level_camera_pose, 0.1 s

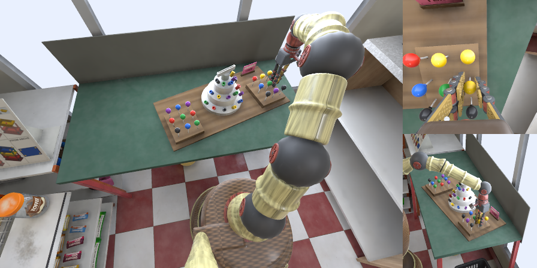R 405 644 667, 1 100 -4, 91 1 41, 21. Camera 722, 0 88 47, 100 0 0
R601661417501600496591501541021

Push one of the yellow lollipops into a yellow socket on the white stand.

R601661417501600496591501541011
